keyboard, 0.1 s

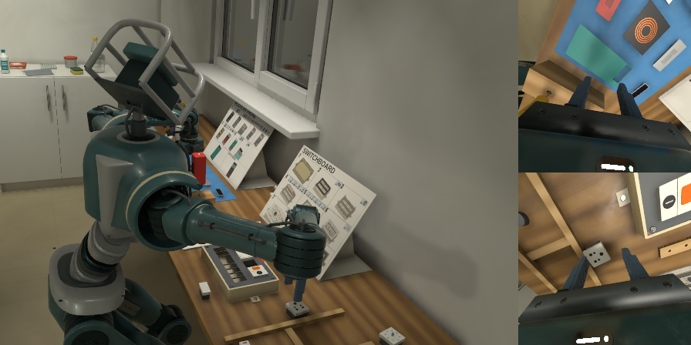R 152 744 1027, -2 100 2, -27 -2 96, 61. L -204 697 1635, 0 100 0, 66 0 75, 48. Base. Camera 814, 3 38 92, 100 -9 0

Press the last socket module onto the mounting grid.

R> d4 f1 s4 q4
